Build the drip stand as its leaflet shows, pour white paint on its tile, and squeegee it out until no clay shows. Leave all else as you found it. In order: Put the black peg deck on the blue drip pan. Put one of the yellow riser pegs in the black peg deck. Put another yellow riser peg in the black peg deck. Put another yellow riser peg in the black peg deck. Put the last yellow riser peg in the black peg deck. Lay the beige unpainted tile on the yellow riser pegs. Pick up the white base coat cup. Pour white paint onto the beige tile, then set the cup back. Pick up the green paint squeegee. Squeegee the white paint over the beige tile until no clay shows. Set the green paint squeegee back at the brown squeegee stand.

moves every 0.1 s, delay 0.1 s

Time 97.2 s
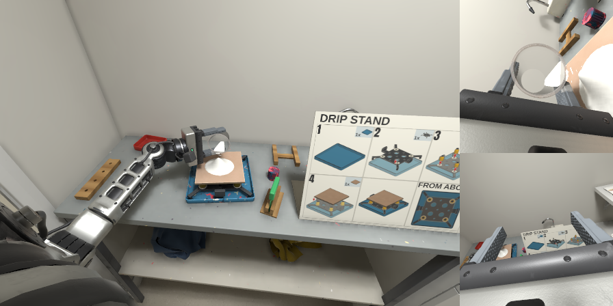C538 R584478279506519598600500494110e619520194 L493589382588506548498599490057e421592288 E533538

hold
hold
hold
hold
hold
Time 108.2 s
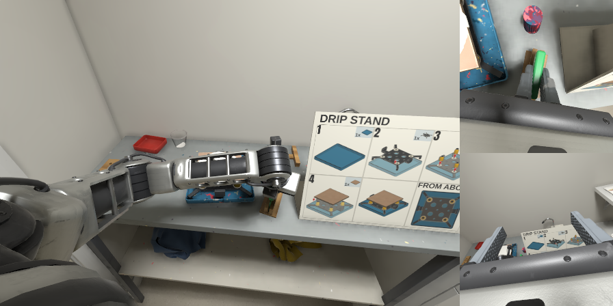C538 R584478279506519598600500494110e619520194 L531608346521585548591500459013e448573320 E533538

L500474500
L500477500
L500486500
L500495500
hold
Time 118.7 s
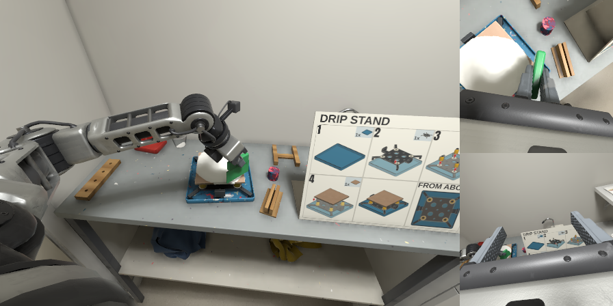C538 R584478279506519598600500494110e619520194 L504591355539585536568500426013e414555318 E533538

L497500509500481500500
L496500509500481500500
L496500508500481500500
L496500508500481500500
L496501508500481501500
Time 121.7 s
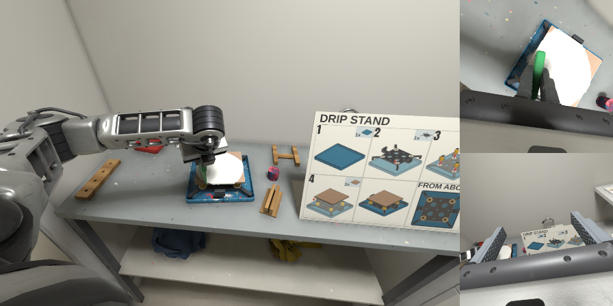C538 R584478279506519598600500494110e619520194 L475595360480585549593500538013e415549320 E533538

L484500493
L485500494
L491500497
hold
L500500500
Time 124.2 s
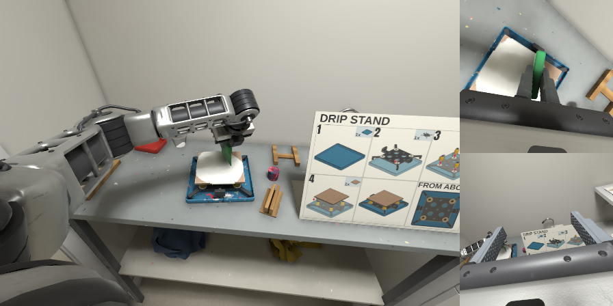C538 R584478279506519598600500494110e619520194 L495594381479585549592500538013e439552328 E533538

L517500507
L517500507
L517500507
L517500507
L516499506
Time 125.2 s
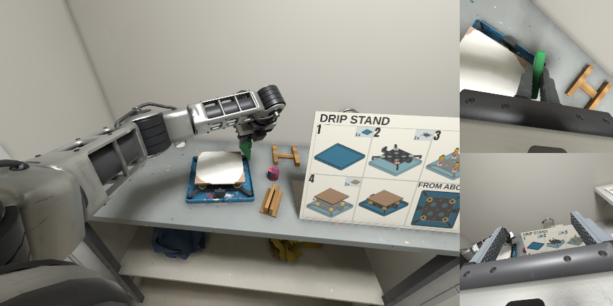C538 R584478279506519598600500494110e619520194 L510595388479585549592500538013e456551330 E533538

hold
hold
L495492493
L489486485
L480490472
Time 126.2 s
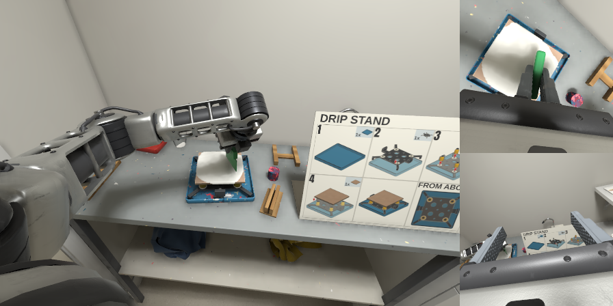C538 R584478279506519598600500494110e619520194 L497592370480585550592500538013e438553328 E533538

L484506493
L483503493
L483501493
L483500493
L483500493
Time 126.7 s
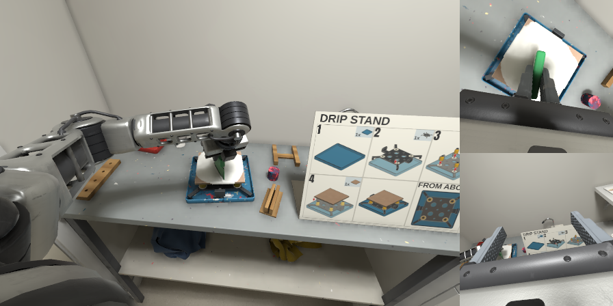C538 R584478279506519598600500494110e619520194 L487595365480585549592500538013e426552325 E533538

L484501493
L484500493
L483500493
L483500494
L483500494
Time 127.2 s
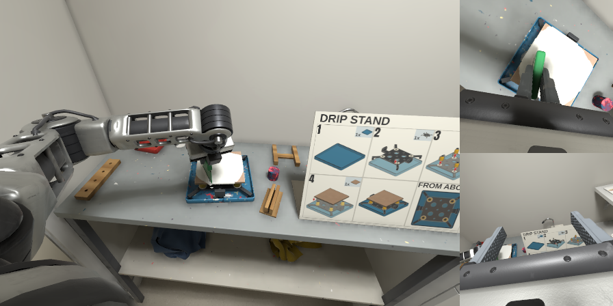C538 R584478279506519598600500494110e619520194 L479595361480585549592500538013e419551322 E533538

L483500493
L484500493
L484500493
L485500494
L491500496
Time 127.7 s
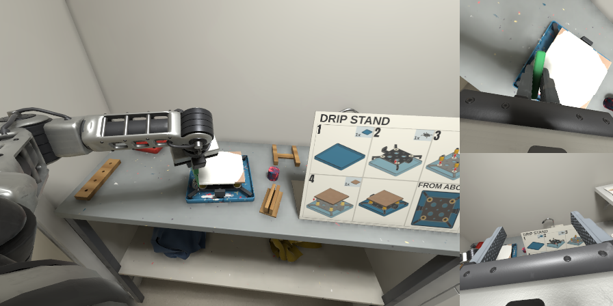C538 R584478279506519598600500494110e619520194 L470595358480585549592500538013e410547317 E533538

hold
hold
hold
hold
hold
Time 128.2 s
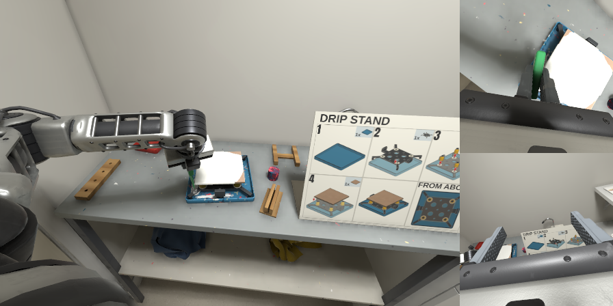C538 R584478279506519598600500494110e619520194 L467595357480585549592500538013e408546316 E533538

hold
hold
hold
hold
hold
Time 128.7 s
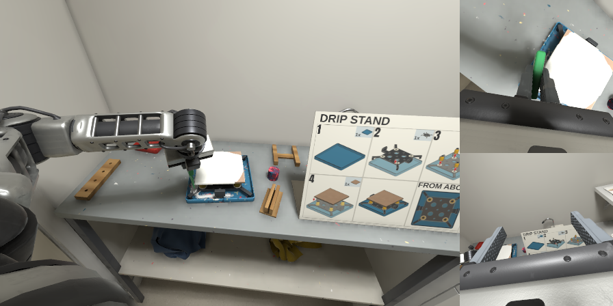C538 R584478279506519598600500494110e619520194 L467595357480585549592500538013e408546316 E533538

hold
L504492506
L510485515
L520489528
L528498538e532508518
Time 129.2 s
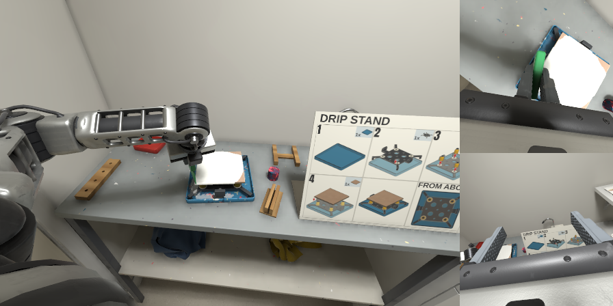C538 R584478279506519598600500494110e619520194 L471591362480585549592500538013e413547319 E533538

L528504536e532507516
L523506528
L518507517
L517508510
L516506507
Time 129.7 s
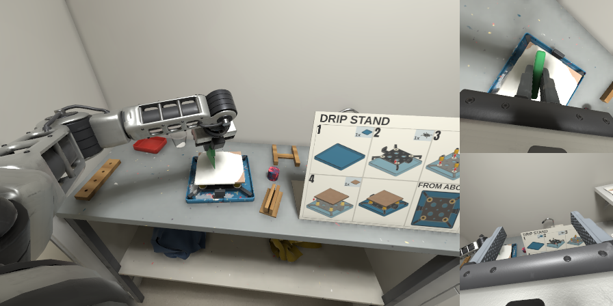C538 R584478279506519598600500494110e619520194 L482593376479585549592500539013e426550325 E533538

L516503506
L517501506
L517500507
L517500507
L517500507
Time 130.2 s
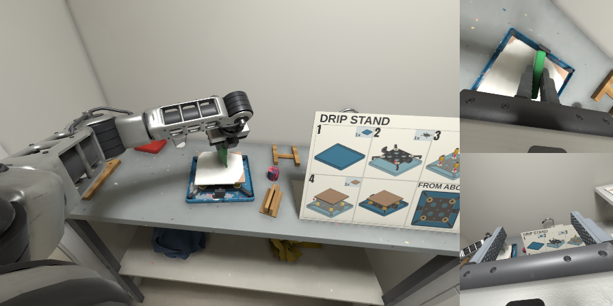C538 R584478279506519598600500494110e619520194 L492595380479585549592500539013e437552328 E533538

L517500507
L516500507
L516500507
L517500507
L517500507
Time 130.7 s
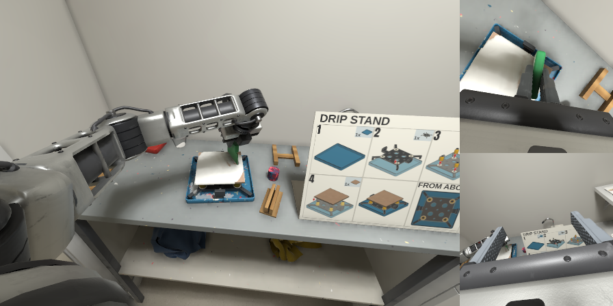C538 R584478279506519598600500494110e619520194 L501595384479585549592500538013e447553329 E533538

L517500506
L516500506
L515500506
L509500504
hold
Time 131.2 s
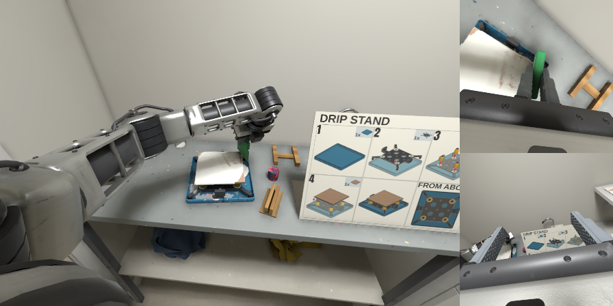C538 R584478279506519598600500494110e619520194 L509595387479585549592500539013e456552330 E533538

hold
hold
hold
hold
hold
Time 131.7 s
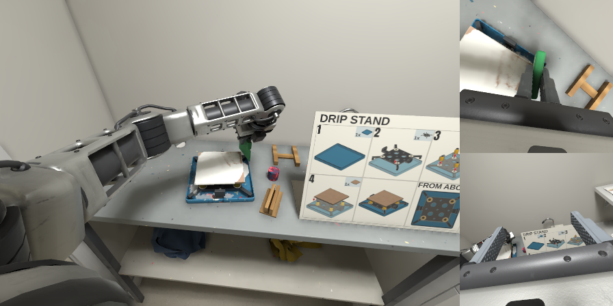C538 R584478279506519598600500494110e619520194 L510595387480585549592500538013e456552330 E533538

hold
hold
hold
hold
hold
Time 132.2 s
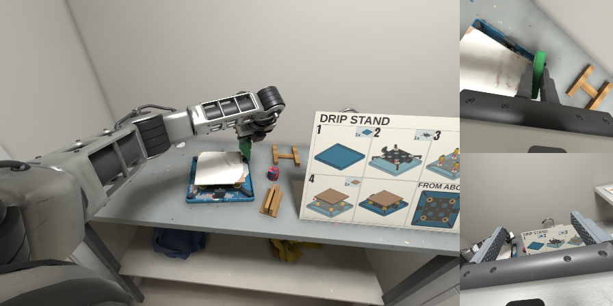C538 R584478279506519598600500494110e619520194 L510595387480585549592500538013e456552330 E533538

hold
hold
L495491500500502500500
L488485501500505500500
L475489502500510500500
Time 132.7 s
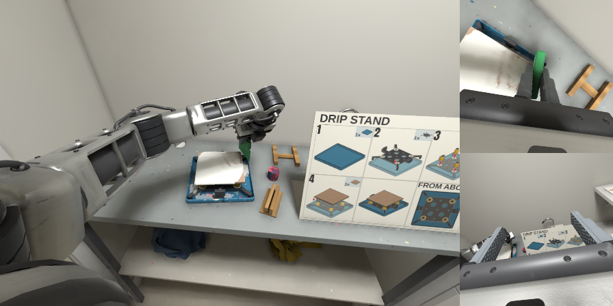C538 R584478279506519598600500494110e619520194 L509593387481585550593500536013e452551330 E533538

L463497503500515500500
L456501503499517500500
L458501502499516500500
L466504501500512500500
L475507501500508500500
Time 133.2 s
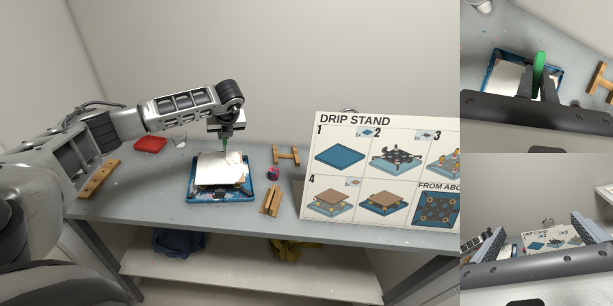C538 R584478279506519598600500494110e619520194 L491591389493585553599500512013e430549327 E533538

L482508501
L486506500
L487503500500500500500
L488502499
L488501499
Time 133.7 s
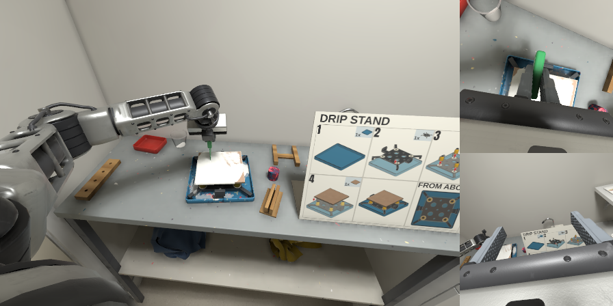C538 R584478279506519598600500494110e619520194 L480595389497585553600500505013e420548323 E533538

L488500500
L487500500
L487501499
L488500499
L488500499
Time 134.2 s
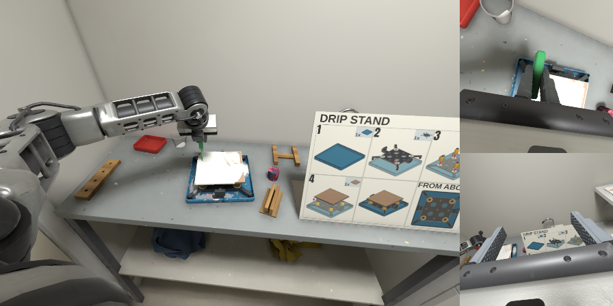C538 R584478279506519598600500494110e619520194 L473595388497585553600500505013e413546320 E533538

L488500500
L489500500
L493500500
hold
hold
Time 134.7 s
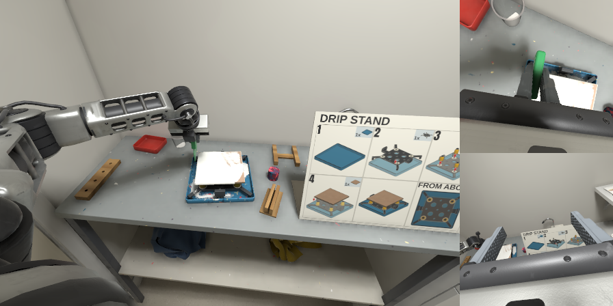C538 R584478279506519598600500494110e619520194 L467595388497585553600500505013e410545318 E533538

hold
hold
hold
hold
hold
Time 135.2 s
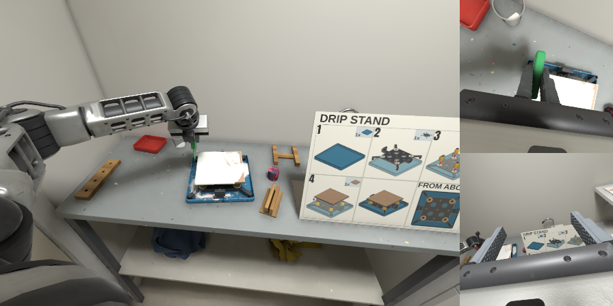C538 R584478279506519598600500494110e619520194 L467595388497585553600500505013e410545318 E533538

L500492492500499500500
L499486484500497500500
L499492476500494500500
L501503473500493500500
L506509483
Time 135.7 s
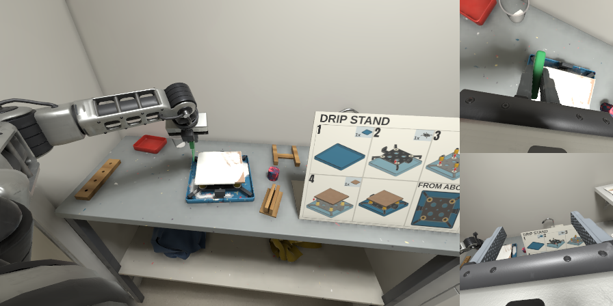C538 R584478279506519598600500494110e619520194 L467591382495585553600500510013e408544316 E533538

L512508496
L515506501
L515503503
L515501502
L515500502e513501508
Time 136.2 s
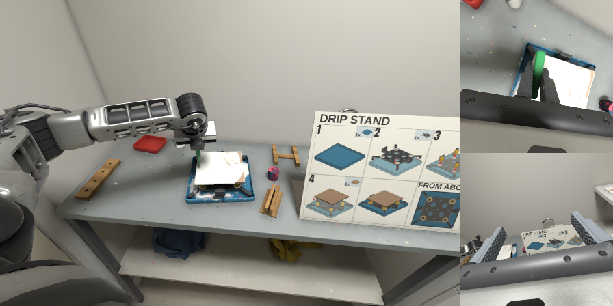C538 R584478279506519598600500494110e619520194 L474595378493585553599500513013e413547319 E533538

L516500502
L516499502
L515500502
L515500502
L515500502
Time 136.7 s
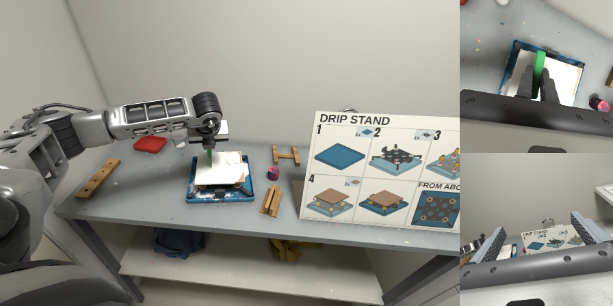C538 R584478279506519598600500494110e619520194 L482595379493585552599500513013e420549323 E533538

L515500502
L515500502
L515500502
L515499502
L515499502
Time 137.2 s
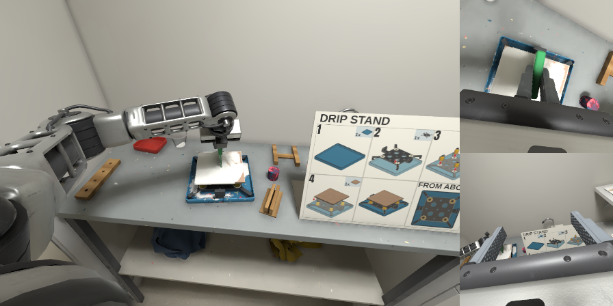C538 R584478279506519598600500494110e619520194 L490595380493585552599500513013e427550325 E533538

L515500502
L515500502
L515500502
L516500502
L515500502
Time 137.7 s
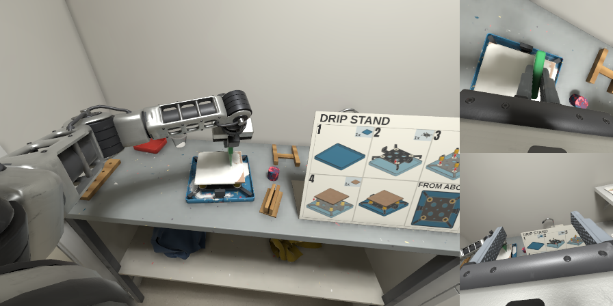C538 R584478279506519598600500494110e619520194 L498595382493585553599500513013e435551328 E533538

L515500502
L515500502
L515500502
L515500502
L514500501
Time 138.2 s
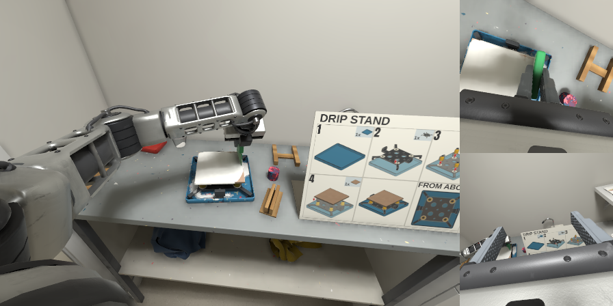C538 R584478279506519598600500494110e619520194 L507595383493585553599500513013e444552329 E533538

L509499501
hold
L500500500
hold
hold
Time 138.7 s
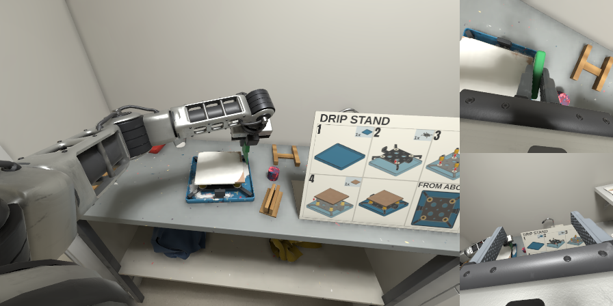C538 R584478279506519598600500494110e619520194 L510595383493585553599500513013e447552329 E533538

hold
hold
hold
L493492497500497500500
L484486492500494500500
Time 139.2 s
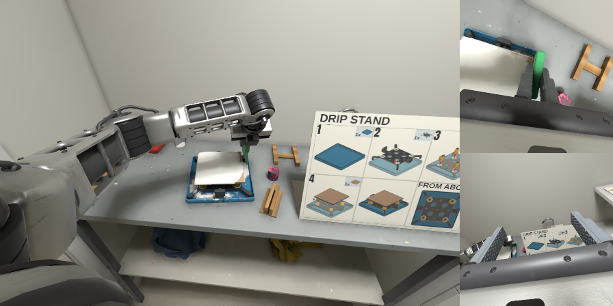C538 R584478279506519598600500494110e619520194 L510595383493585553599500513013e447552329 E533538

L469489486500489500500
L455497480500485500500
L449501477500483500500
L449501477499482500500
L453501478499483501500
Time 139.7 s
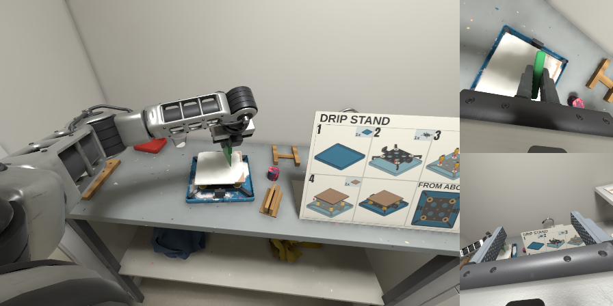C538 R584478279506519598600500494110e619520194 L492591375483585550594499534013e433551327 E533538

L459502481499485501500
L477507490500490501500
L496511500500495500500
L508509505
L511504507
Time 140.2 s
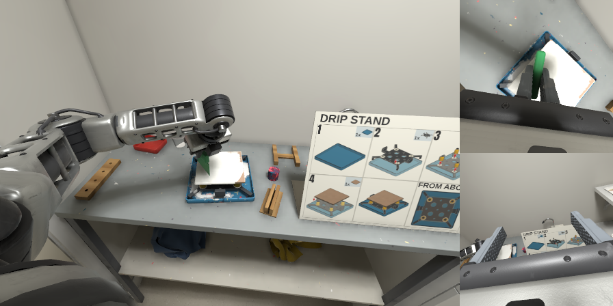C538 R584478279506519598600500494110e619520194 L476594368472585545584500554013e423551323 E533538

L511501507
L511500507
L511500507
L511500507
L511500507
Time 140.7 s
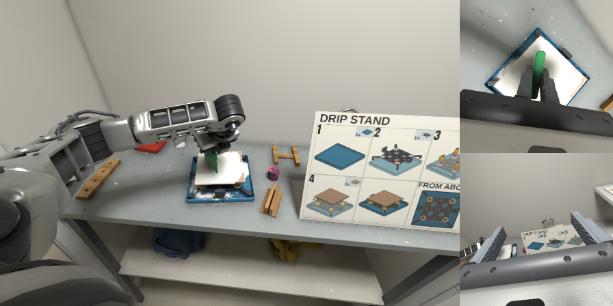C538 R584478279506519598600500494110e619520194 L483595372471585545584500554013e430553326 E533538

L511500507
L511500507
L511500507
L511500507
L511500507
